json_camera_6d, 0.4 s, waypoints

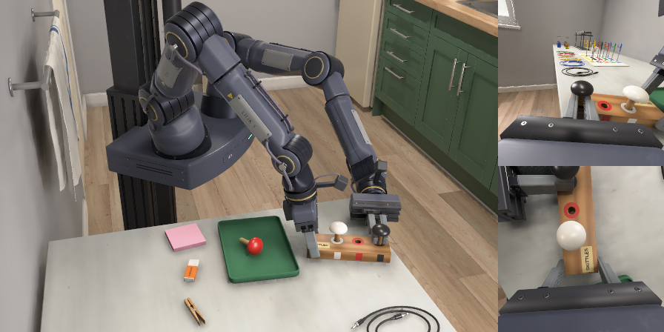R 144 169 1234, 25 85 45, -8 49 -87, 59. L 288 157 1226, -6 63 -78, -100 -4 4, 11. Camera 773, 0 -87 -49
{"right": {"position": [0.144, 0.169, 1.234], "rotation": [0.964, -0.182, -0.194, -0.083, 0.487, -0.870], "gripper": 0.059}, "left": {"position": [0.288, 0.157, 1.226], "rotation": [0.001, -0.777, -0.629, -0.998, -0.037, 0.044], "gripper": 0.011}}

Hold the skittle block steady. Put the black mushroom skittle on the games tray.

{"right": {"position": [0.144, 0.169, 1.234], "rotation": [0.964, -0.184, -0.193, -0.082, 0.485, -0.871], "gripper": 0.050}, "left": {"position": [0.285, 0.128, 1.215], "rotation": [0.001, -0.777, -0.630, -0.998, -0.037, 0.044], "gripper": 0.000}}
